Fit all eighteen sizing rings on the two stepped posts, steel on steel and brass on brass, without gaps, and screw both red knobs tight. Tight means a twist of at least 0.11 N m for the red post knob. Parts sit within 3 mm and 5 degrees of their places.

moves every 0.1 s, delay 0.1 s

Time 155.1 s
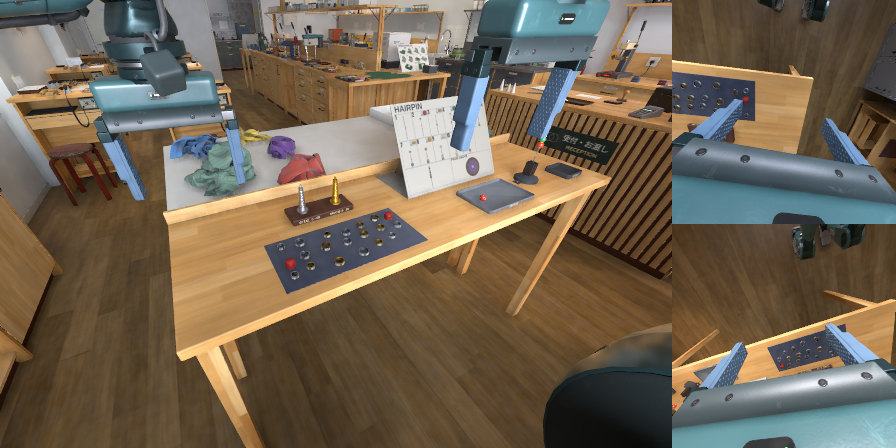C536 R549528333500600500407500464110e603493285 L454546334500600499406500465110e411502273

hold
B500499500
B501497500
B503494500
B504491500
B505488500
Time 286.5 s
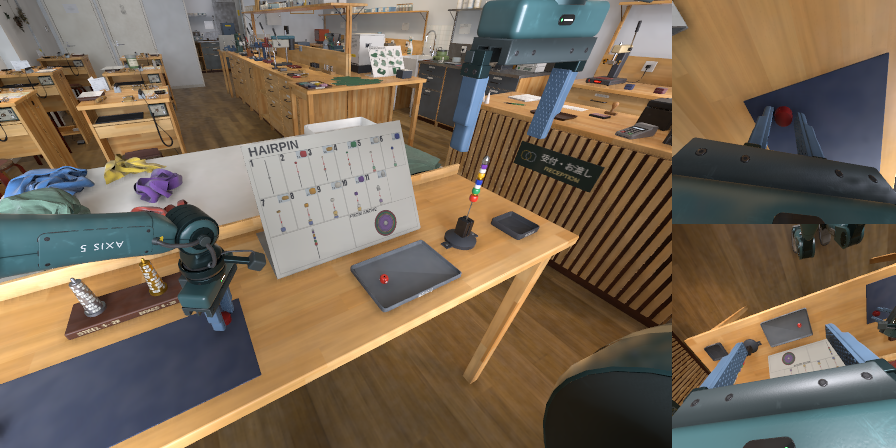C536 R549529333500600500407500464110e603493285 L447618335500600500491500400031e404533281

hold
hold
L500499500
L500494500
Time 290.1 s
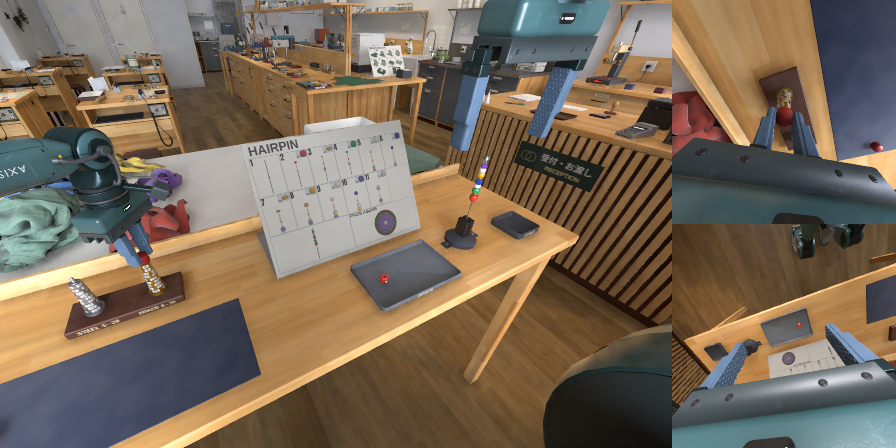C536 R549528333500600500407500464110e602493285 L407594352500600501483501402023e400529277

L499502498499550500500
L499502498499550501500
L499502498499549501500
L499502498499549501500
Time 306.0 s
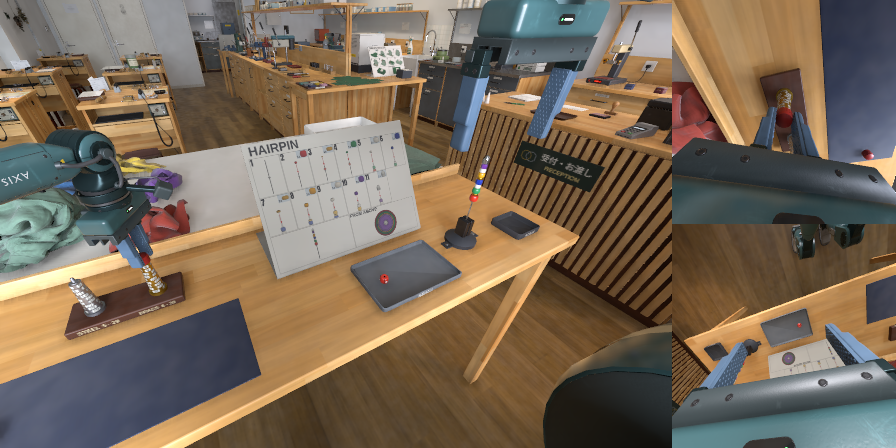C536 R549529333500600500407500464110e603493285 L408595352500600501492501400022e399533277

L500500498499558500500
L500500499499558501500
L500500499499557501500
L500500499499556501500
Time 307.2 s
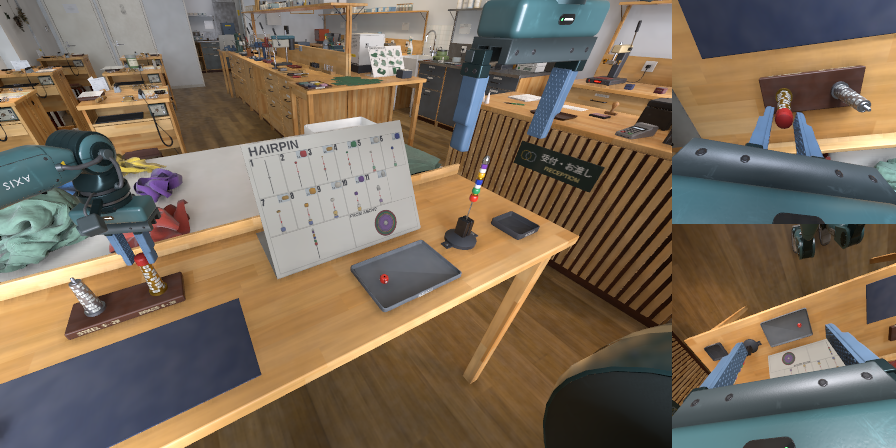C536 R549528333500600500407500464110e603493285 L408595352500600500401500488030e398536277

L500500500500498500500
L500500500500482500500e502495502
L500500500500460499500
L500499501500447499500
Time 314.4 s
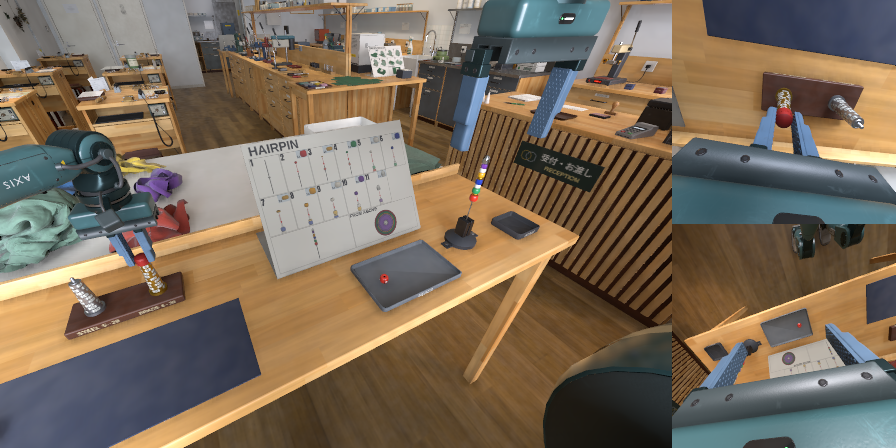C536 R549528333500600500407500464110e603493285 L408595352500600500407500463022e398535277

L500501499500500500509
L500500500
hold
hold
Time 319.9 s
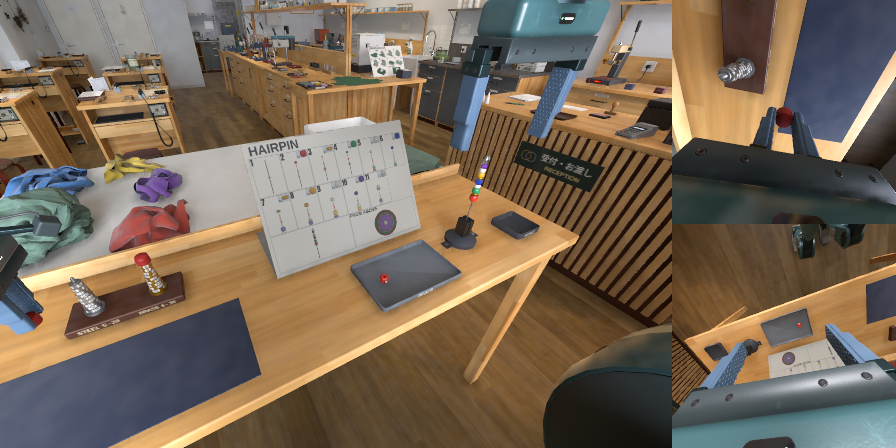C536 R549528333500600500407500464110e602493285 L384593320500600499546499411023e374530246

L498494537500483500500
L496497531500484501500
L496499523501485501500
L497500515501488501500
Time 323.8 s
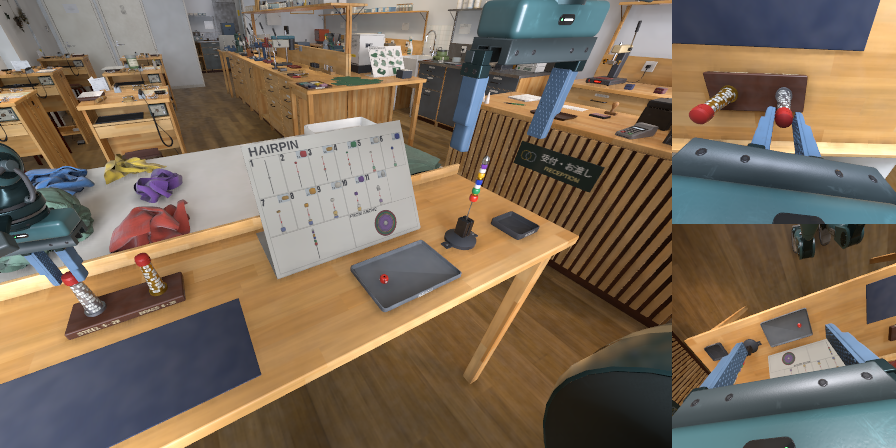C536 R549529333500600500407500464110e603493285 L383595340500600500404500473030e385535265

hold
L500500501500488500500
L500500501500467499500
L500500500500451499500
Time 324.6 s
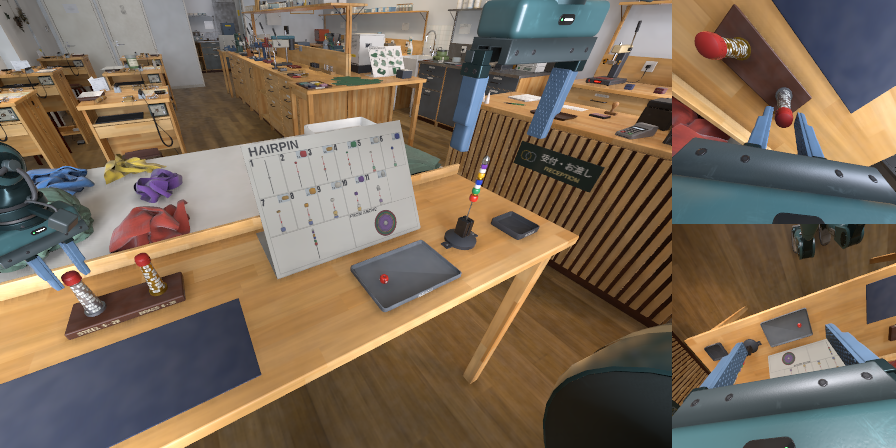C536 R549529333500600500407500464110e603493285 L383595340500600500462500408031e385535265

L500500500500444500500
L500500500500445500500
L500500500501444500500
L500500500501445500500
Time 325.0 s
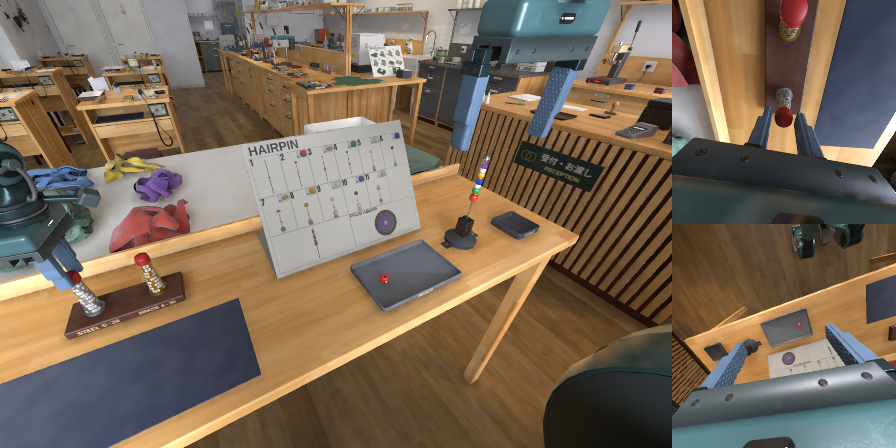C536 R549528333500600500407500464110e602493285 L383595340500600500540500408031e385533265

L500500500501444499500e501494501
L500500500500445499500
L500500500500445500500
L500500500500444500500
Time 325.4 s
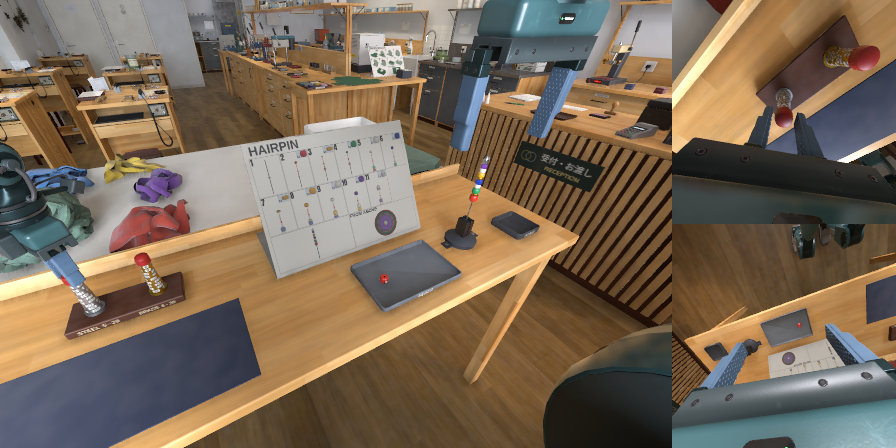C536 R549528333500600500407500464110e602493285 L383595340500600500594500465031e386531265

L500500500501444500500
L500500500501444500500
L500500500500444500500
L500500500500445500500
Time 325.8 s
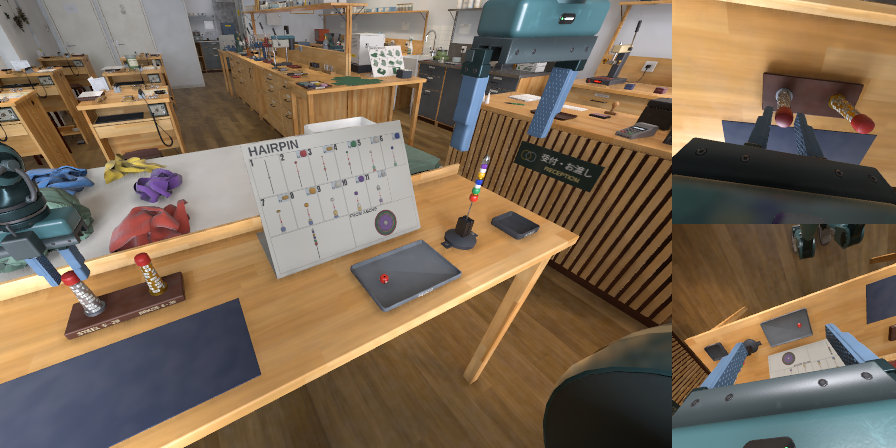C536 R549528333500600500407500464110e603493285 L383595340500600500590500543031e386531265

L500500500500445500500
L500500500501444500500
L500500500501444500500e502493501
L500499500500444499500
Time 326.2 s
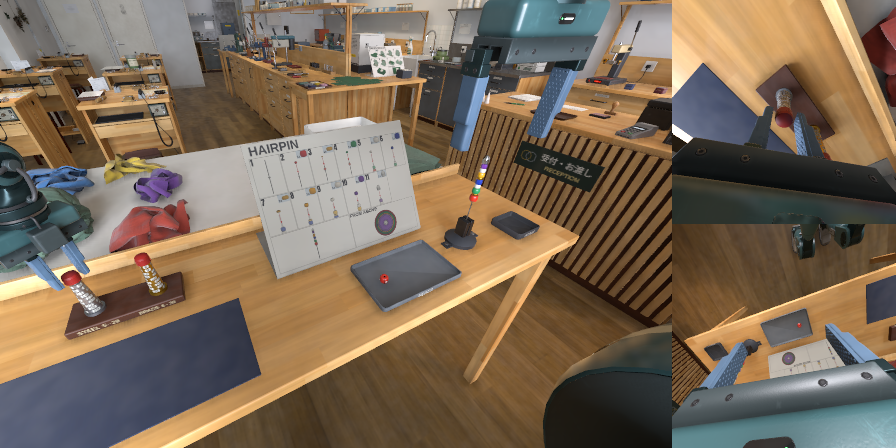C536 R549528333500600500407500464110e603493285 L383595340500600500532500595031e386530265

L500499500500445499500
L500500500500445500500
L500500500500444500500
L500500500500444500500
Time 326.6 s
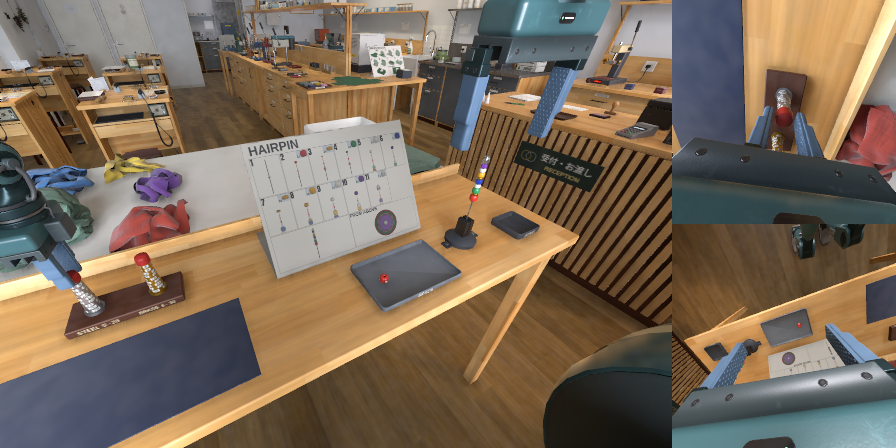C536 R549528333500600500407500464110e603493285 L383595340500600500454500589031e387527266

L500500500501444500500
L500500500500456500500
L500500500500478500500
L500500500
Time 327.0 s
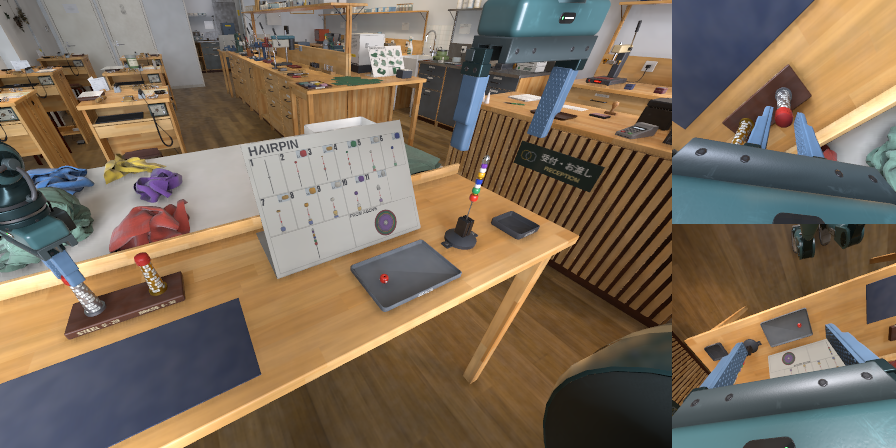C536 R549528333500600500407500464110e602493285 L383595340500600500408500540031e388526266

hold
L500500500500500500500
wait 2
L500500500500500500482
hold
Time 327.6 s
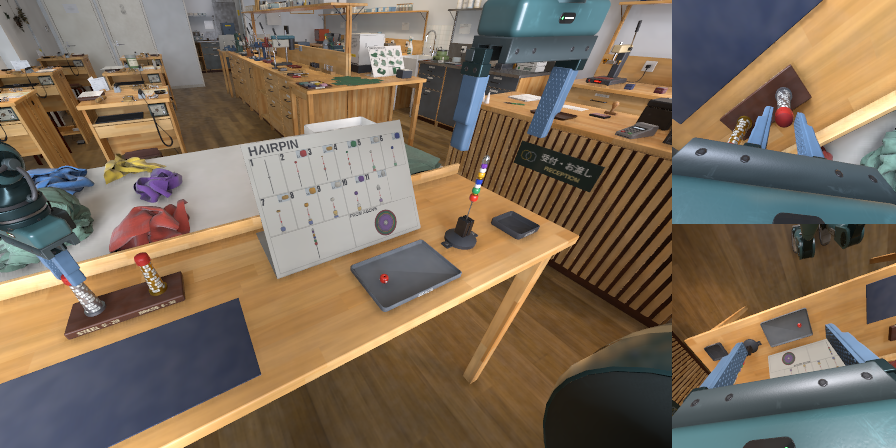C536 R549528333500600500407500464110e602493285 L383595340500600500407500538031e388526266

hold
hold
L500500500500512500500
L500500500500534500500
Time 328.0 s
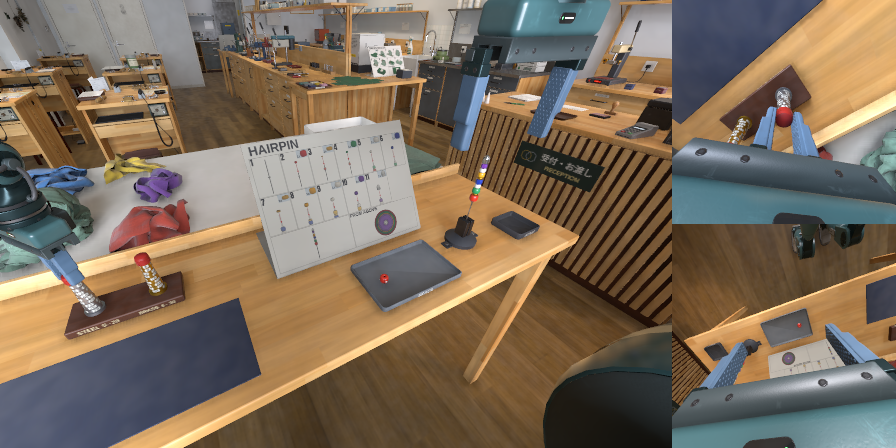C536 R549528333500600500407500464110e602493285 L383595340500600500407500538022e388526266

L500500500500550500500
L500500500500555500500
L500500500500555500500
L500500500499555500500e501501501
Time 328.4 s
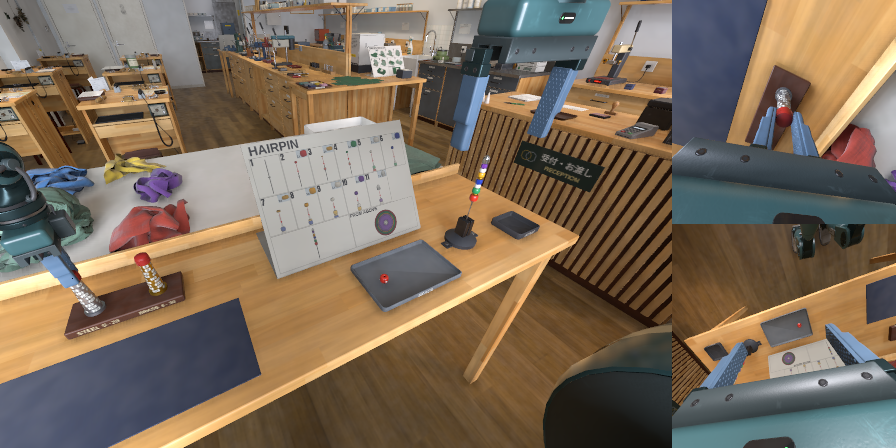C536 R549528333500600500407500464110e603493285 L383595340500600500446500584022e387528266

L500500500499556501500
L500500500500557501500
L500500500500556500500
L500500499499556500500
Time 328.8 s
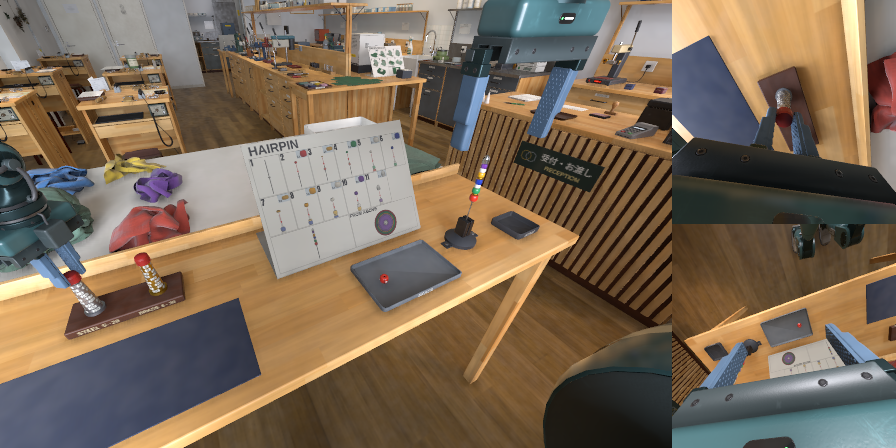C536 R549528333500600500407500464110e602493285 L383595340500600500523500597022e387529266

L500500499499556500500
L500500499500556500500
L500500499500556500500
L500500499499556501500
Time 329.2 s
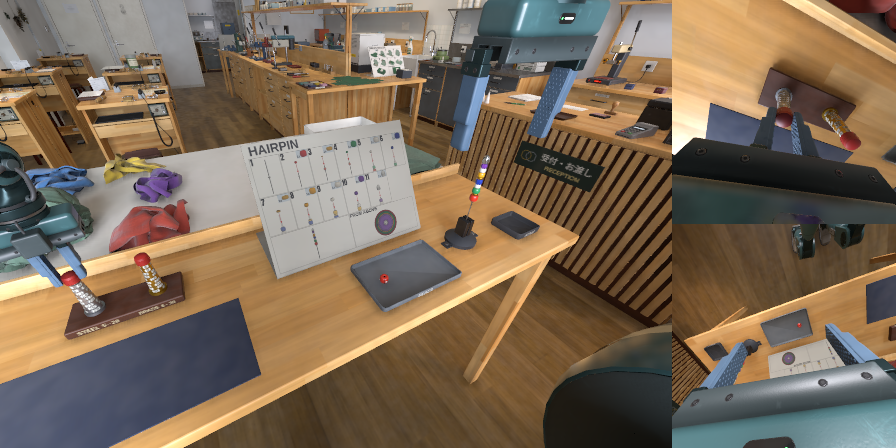C536 R549528333500600500407500464110e603493285 L383595340500600500586500551022e386531265

L500500499499555501500
L500500499499556501500
L500500499499556500500e500501499
L500500499499556500500
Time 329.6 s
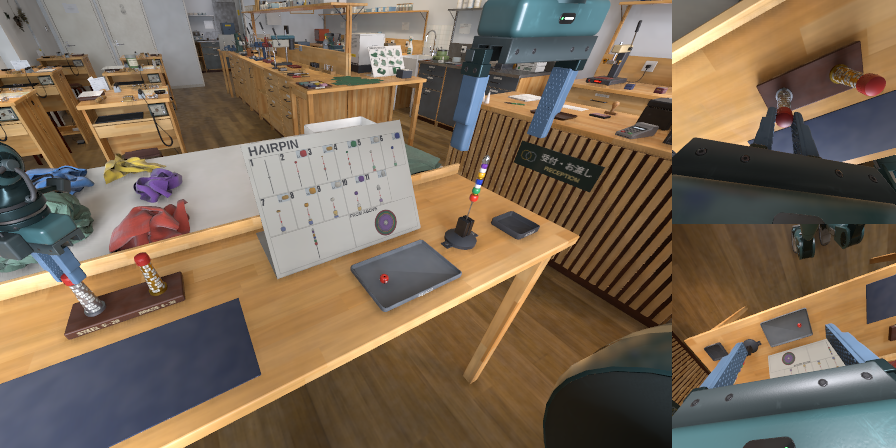C536 R549528333500600500407500464110e603493285 L383595340500600500597500474022e385532265

L500500499500556501500
L500500499500556501500
L500500499499555501500
L500500499499556501500
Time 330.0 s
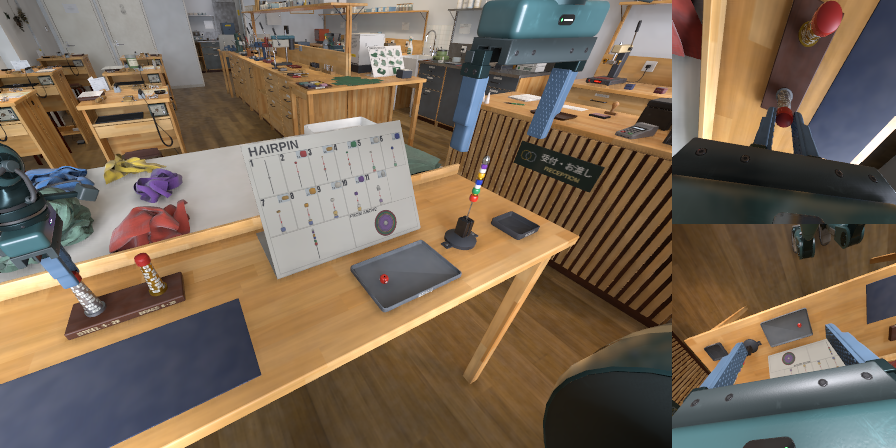C536 R549529333500600500407500464110e603493285 L383595340500600500548500412022e385533265

L500500500499556500500
L500500499499556500500e501498500
L500500499500556500500
L500500499499556500500
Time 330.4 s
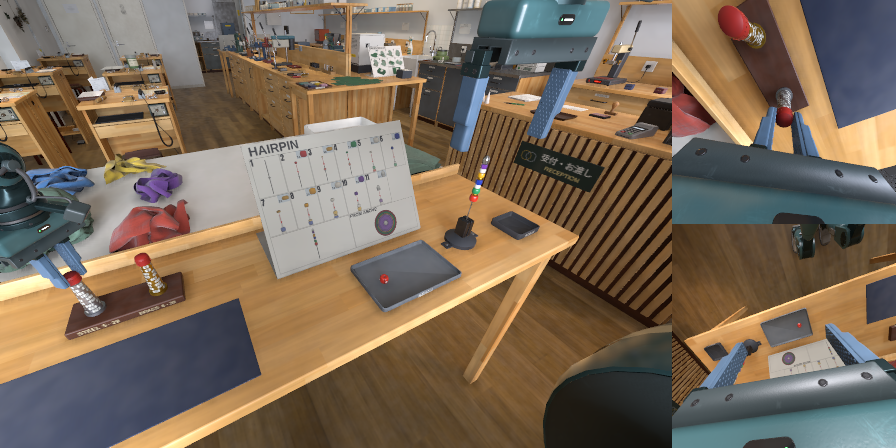C536 R549528333500600500407500464110e603493285 L383595340500600500470500404022e385534265

L500500499499555500500
L500500499499556500500
L500500499500544501500
L500500499500522501500
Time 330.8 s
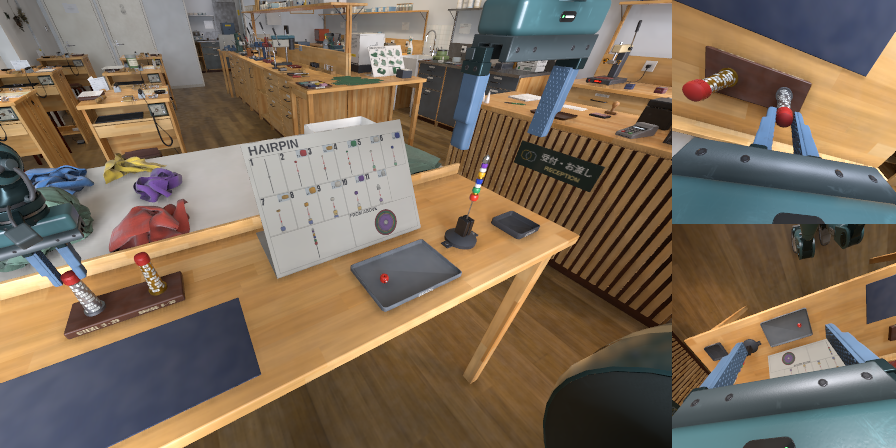C536 R549528333500600500407500464110e602493285 L383595340501600500411501455022e385534265

hold
L500500500499501500500
hold
hold
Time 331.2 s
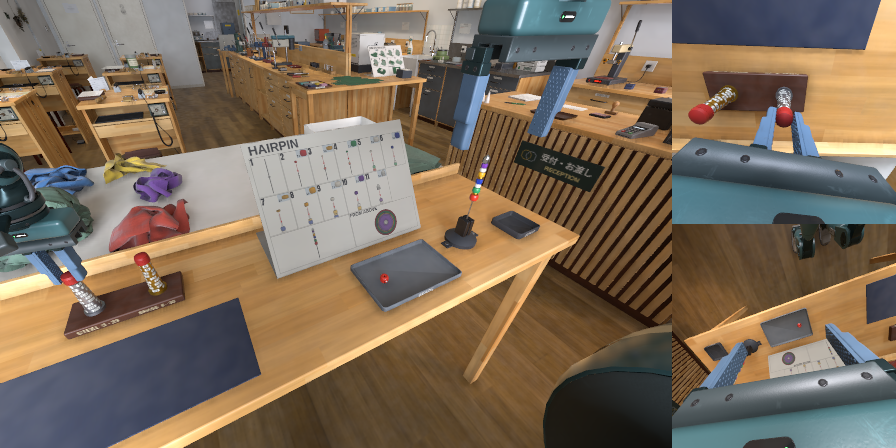C536 R549528333500600500407500464110e602493285 L383595340500600501403501474022e385535265

hold
L500500499500499500510
L500500499500499501508
hold
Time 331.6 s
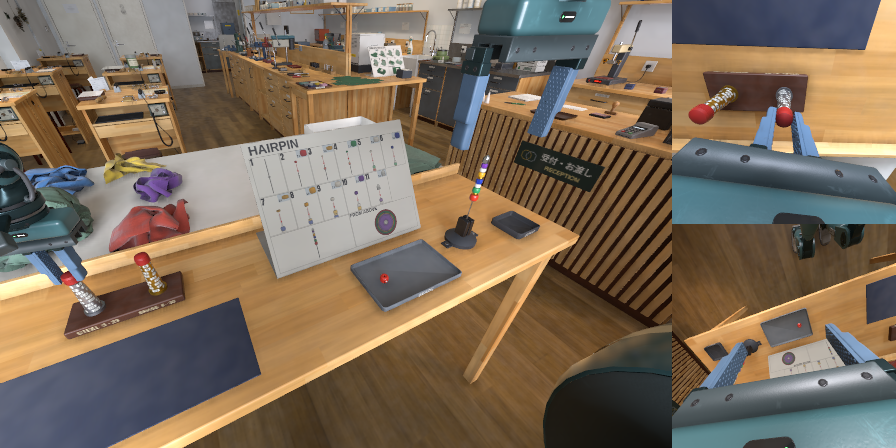C536 R549528333500600500407500464110e602493285 L383595340501600500404501473027e385535265

hold
L500500501500488500500
L500500501500467499500
L500500500500451499500
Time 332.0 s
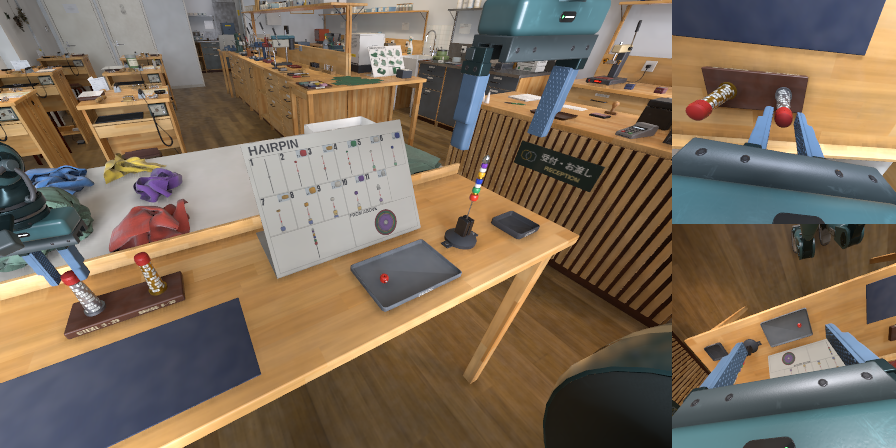C536 R549528333500600500407500464110e602493285 L383595340500600500408500462030e385534265

L500500500500445500500
L500500500500444500500
L500500500501444500500e500495500
L500500500501443500500
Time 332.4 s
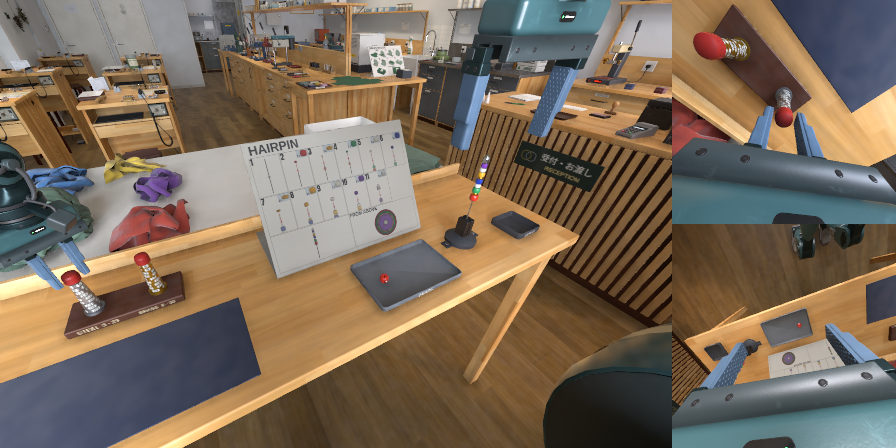C536 R549528333500600500407500464110e602493285 L383595340500600500461500408030e385534265

L500500500501444500500
L500500500500445499500
L500500500500443499500
L500500500500444500500
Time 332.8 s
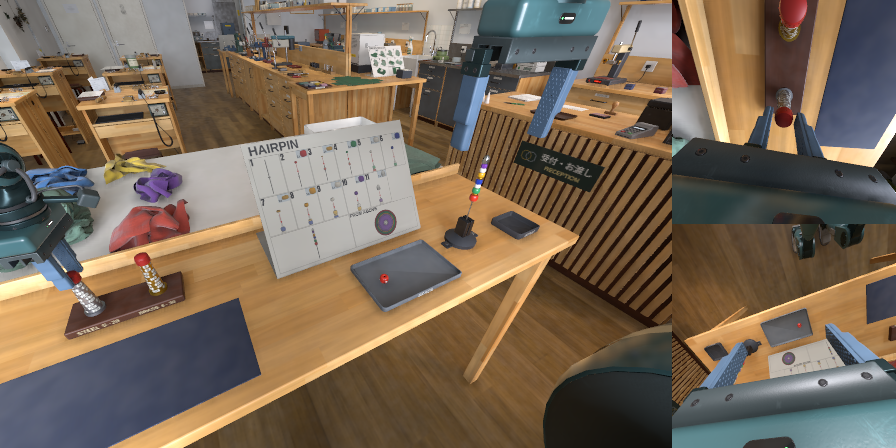C536 R549528333500600500407500464110e602493285 L383595340500600500540500408030e385533265

L500500500500445500500
L500500500501444500500e501493501
L500500500501444500500
L500499500501444500500
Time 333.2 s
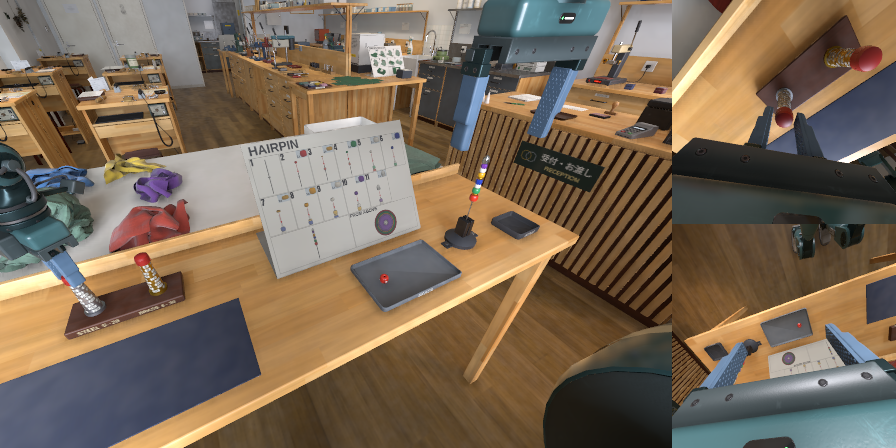C536 R549528333500600500407500464110e603493285 L383595340500600500594500466030e386532265

L500500500500444500500
L500500500500445500500
L500500500500445500500
L500500500501444500500
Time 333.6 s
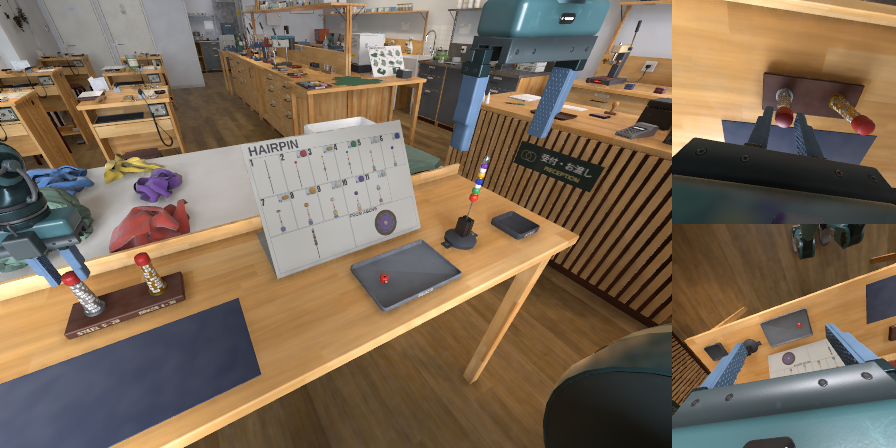C536 R549528333500600500407500464110e602493285 L383595340500600500590500544030e386531265

L500500500501444500500
L500500500500445499500
L500500500500444499500
L500500500500444500500
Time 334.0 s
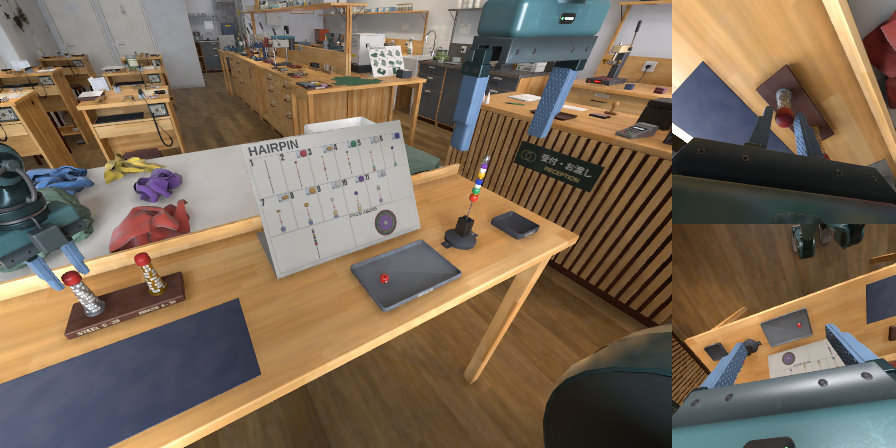C536 R549528333500600500407500464110e602493285 L383595340500600500530500595030e386530265

L500499500500444500500e503493502
L501500500500444500500
L500500500501444500500
L500500500501444500500
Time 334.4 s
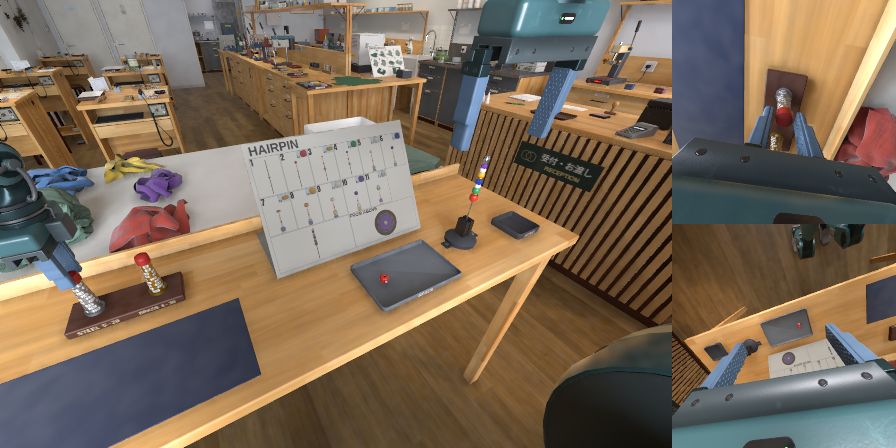C536 R549528333500600500407500464110e602493285 L383595340500600500452500588030e387528266

L499500500500443500500
L500500500500456499500
L500500500500478500500
L500500500500494500500
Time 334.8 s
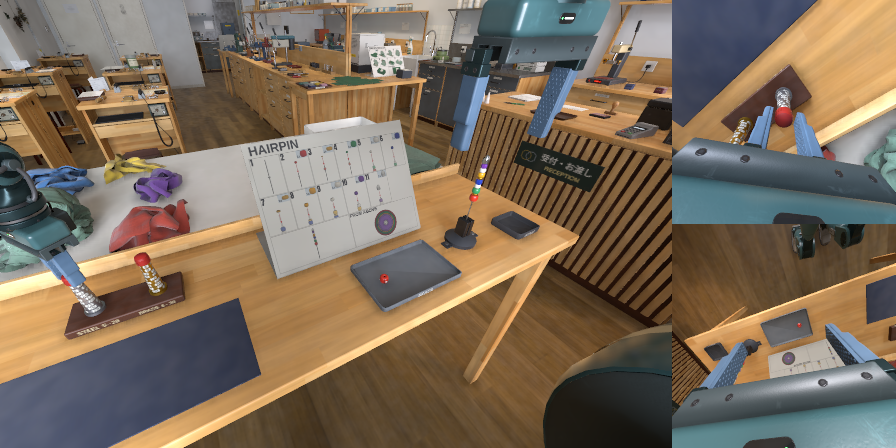C536 R549528333500600500407500464110e602493285 L383595340500600500407500537030e388526266

hold
hold
L500500500500500500482
hold
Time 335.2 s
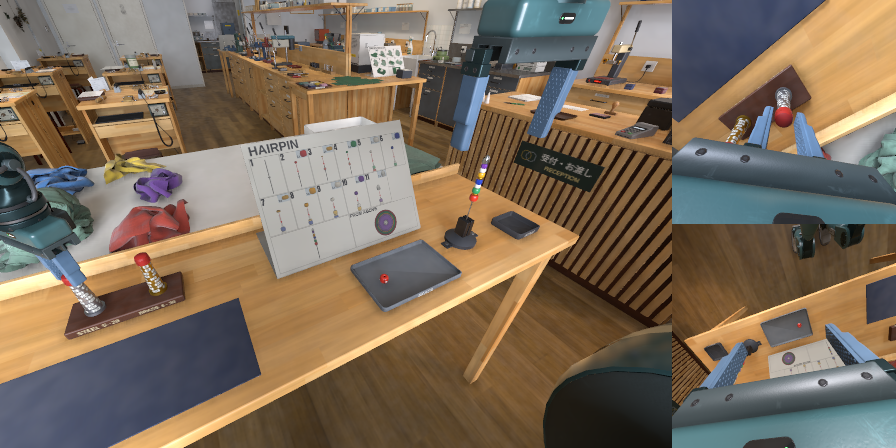C536 R549528333500600500407500464110e602493285 L383595340500600500407500536029e388526266

hold
hold
L500500500500512500500
L500500500500534500500
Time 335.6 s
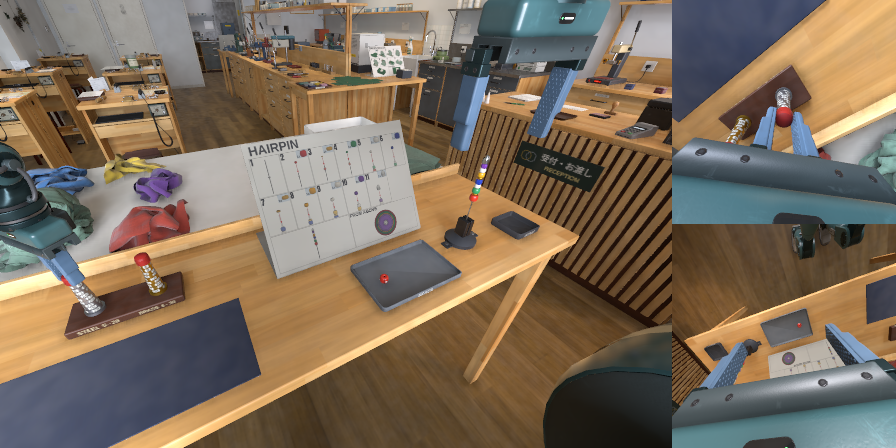C536 R549528333500600500407500464110e602493285 L383595340500600500407500537022e388526266

L500500500500550500500
L500500500500555500500
L500500500500556500500
L500500500499556501500
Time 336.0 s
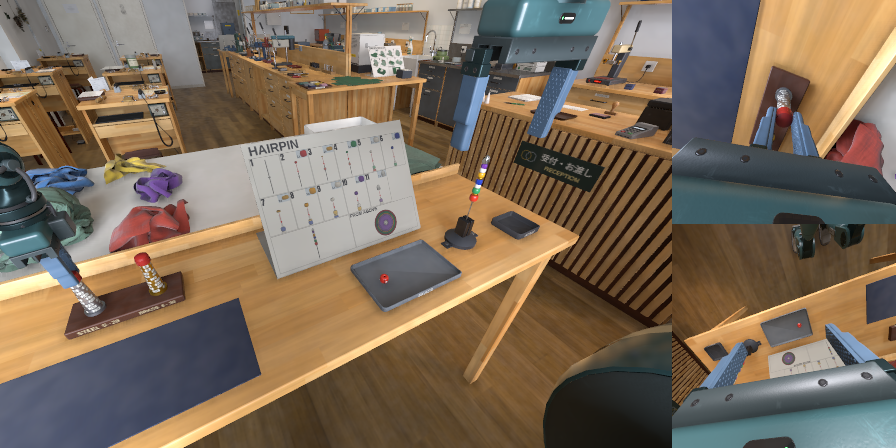C536 R549528333500600500407500464110e603493285 L383595340500600500453500588022e387528266

L500500500499555501500e501500500
L500500500500556500500
L500500500500556500500
L500500499499556500500
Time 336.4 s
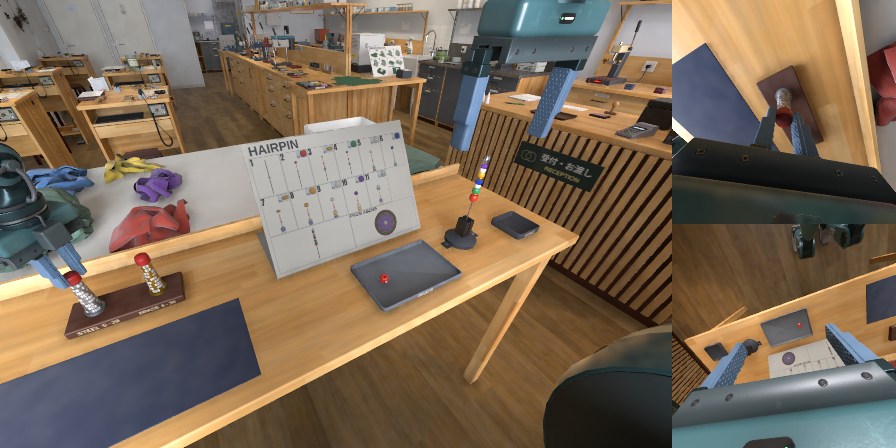C536 R549528333500600500407500464110e602493285 L383595340500600500530500595022e386529266

L500500499499556501500
L500500499500556501500
L500500500500556500500
L500500499499556500500
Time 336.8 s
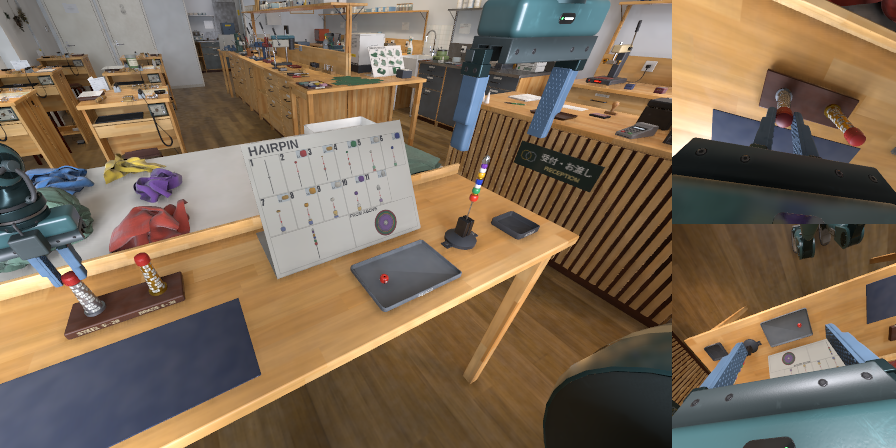C536 R549528333500600500407500464110e603493285 L383595340500600501590500544022e386531265

L500500499499556501500
L500500499499556501500
L500500499499556501500e500501500
L500500499500556500500
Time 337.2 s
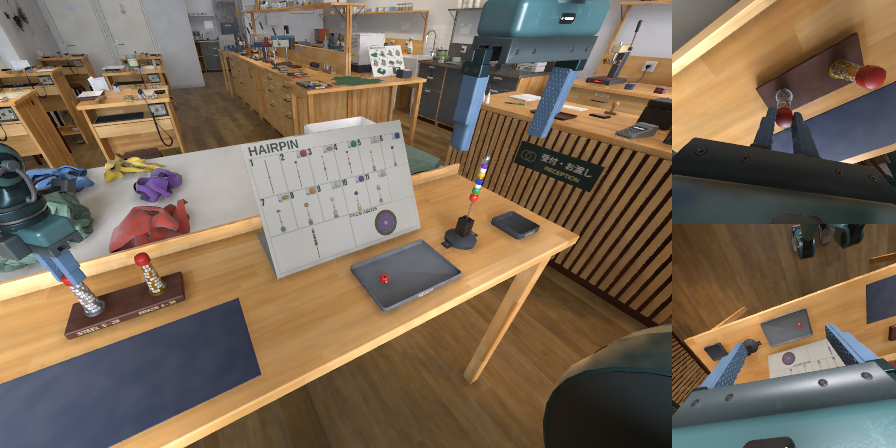C536 R549528333500600500407500464110e603493285 L383595340500600500594500465022e385532265

L500500499500556500500
L500500499500556501500
L500500499500556501500
L500500500499556501500
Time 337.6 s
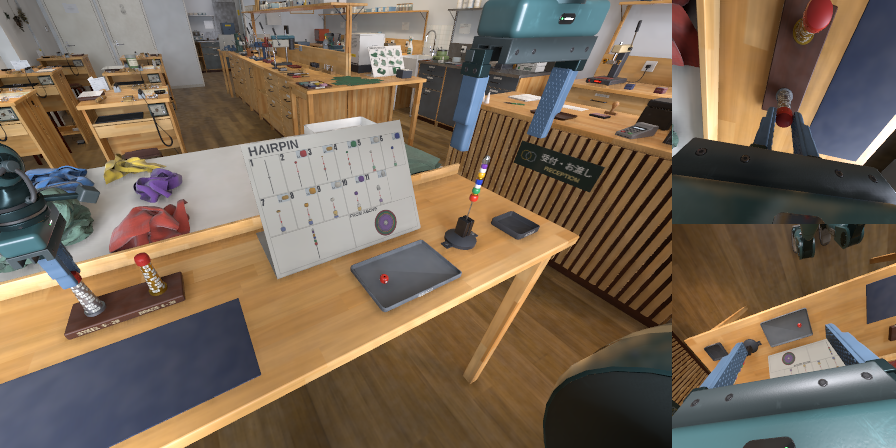C536 R549528333500600500407500464110e603493285 L383595340500600500540500408022e385533265

L500500500499555500500e502499502
L500500499500556500500
L500500499500557500500
L500500499499556500500
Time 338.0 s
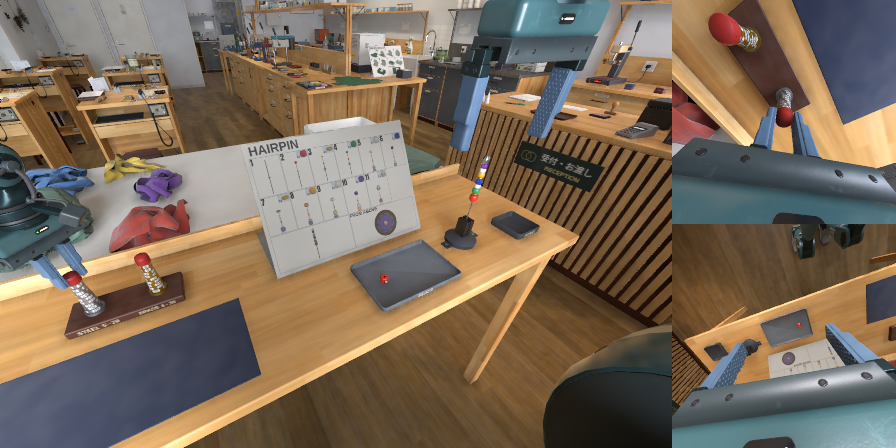C536 R549528333500600500407500464110e602493285 L383595340500600501462501408022e385534265

L500500499499556501500
L500500500500555501500
L500500500500544500500
L500500499499523500500
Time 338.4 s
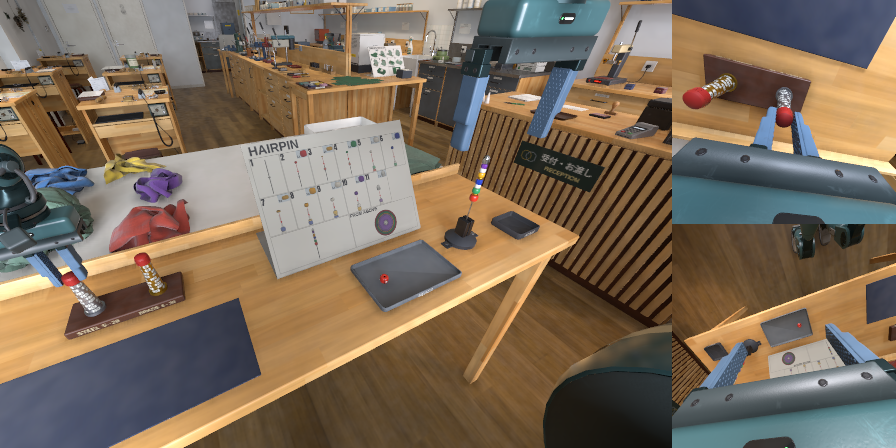C536 R549528333500600500407500464110e603493285 L383595340501600501407501462022e385535265

hold
hold
L500500500500500501510
L500500500500500501508
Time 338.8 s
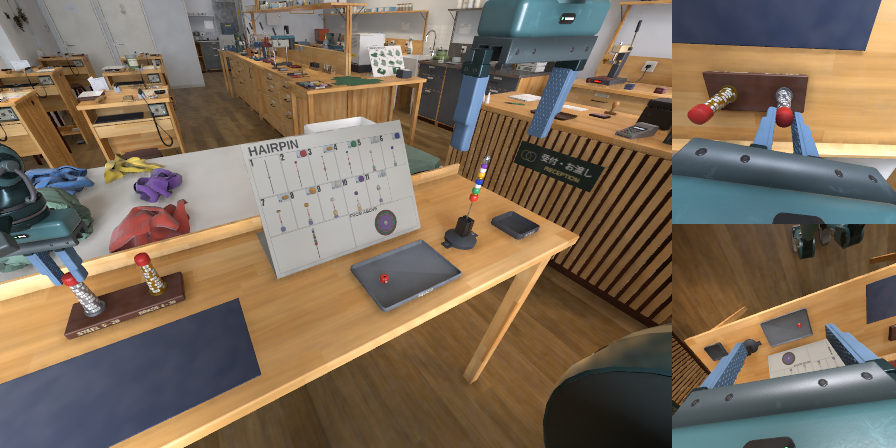C536 R549528333500600500407500464110e603493285 L383595340501600500404501473023e385535265

hold
hold
L500500500500496500500
L500500500500477500500
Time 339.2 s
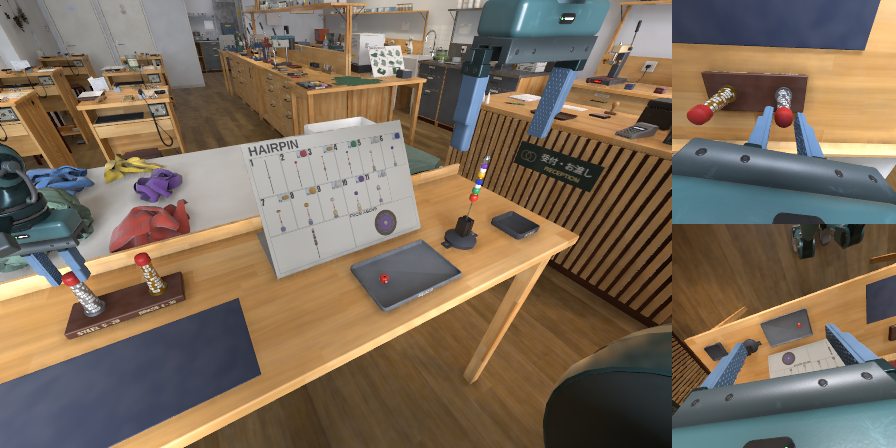C536 R549528333500600500407500464110e603493285 L383595340500600500404500473030e385535265

L500500500500457500500
L500500500500446499500
L500500500501444499500e500495500
L500500500501443500500
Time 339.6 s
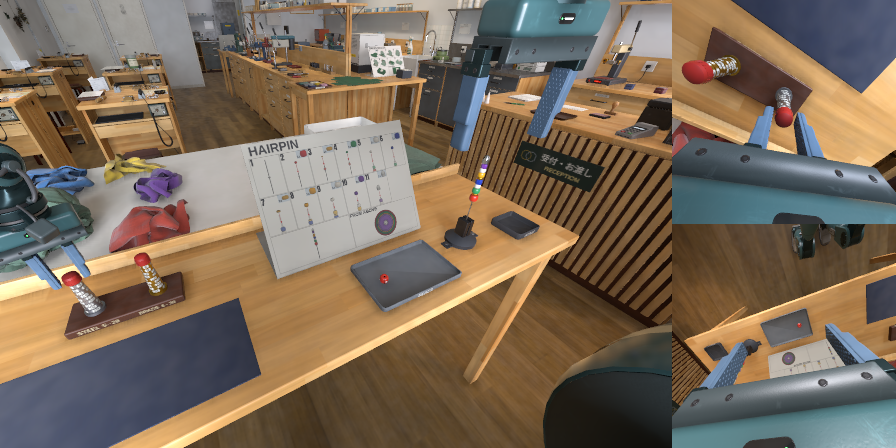C536 R549528333500600500407500464110e602493285 L383595340500600500437500423030e385535265

L500499500500444500500
L500500500500444500500
L500500500500444500500
L500500500501444500500
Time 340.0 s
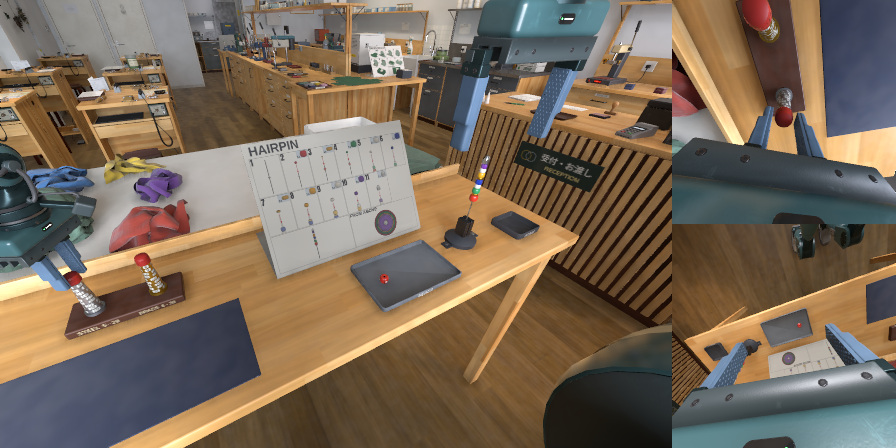C536 R549528333500600500407500464110e603493285 L383595340500600500513500401030e385534265

L500500500501444500500
L500500500500444500500
L500500500500443499500e502495502
L500500500501444500500
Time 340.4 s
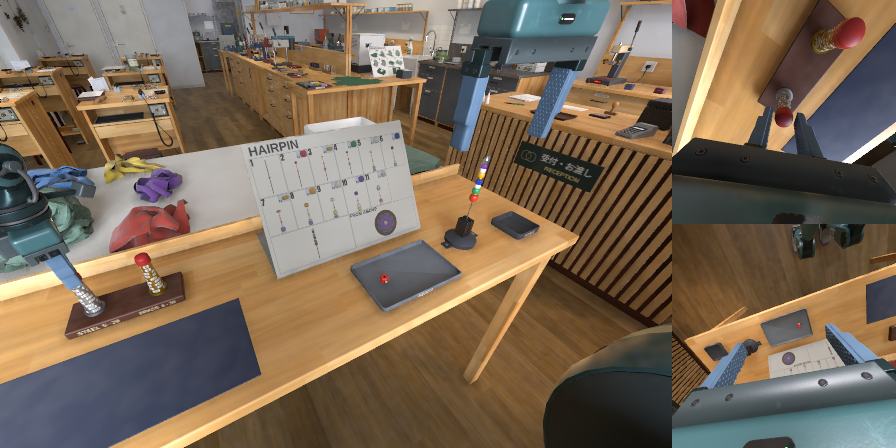C536 R549528333500600500407500464110e603493285 L383595340500600500580500440030e385533265

L500500500501444500500
L500500500500444500500
L499500500500444500500
L500500500500443500500
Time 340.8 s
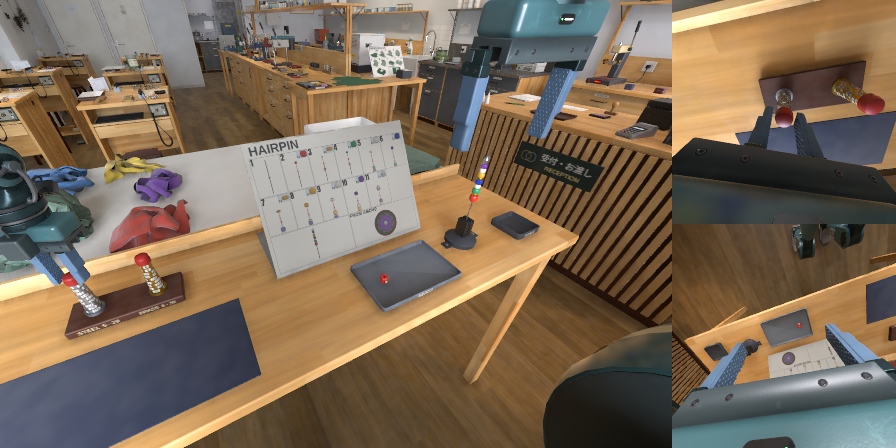C536 R549528333500600500407500464110e603493285 L383595340500600500598500517030e386532265

L501500500501444500500
L501500500501444500500
L500500500500444500500e502495499
L500500500500444499500
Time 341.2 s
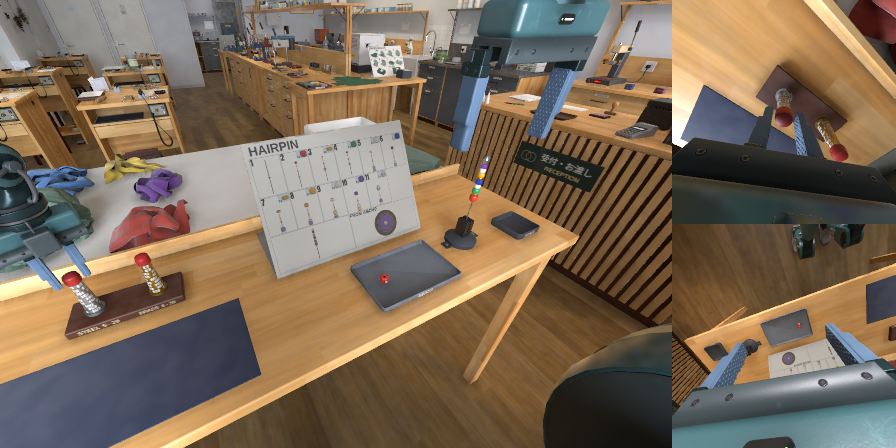C536 R549528333500600500407500464110e603493285 L383595340500600500555500583030e386531265

L500499500500444500500
L500500500500444500500
L500500500501444500500
L500500500501444500500e502493501
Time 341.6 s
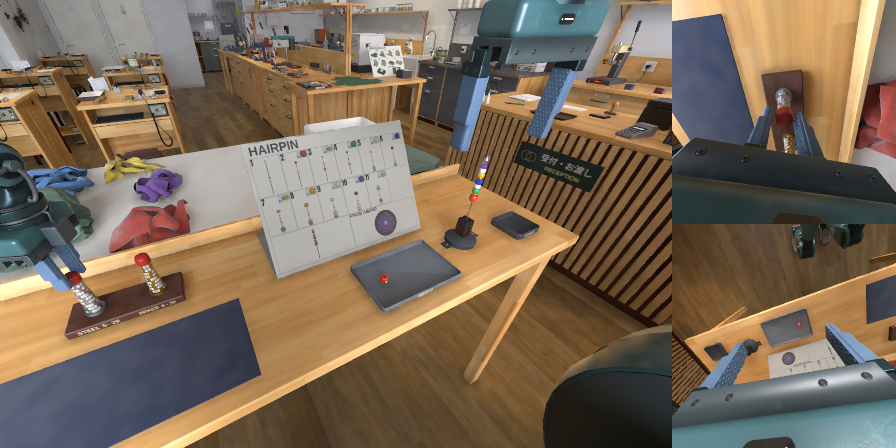C536 R549528333500600500407500464110e603493285 L383595340500600500478500597030e387529266

L500500500500444500500
L500500500500444499500
L500500500500447499500
L499500500500467500500
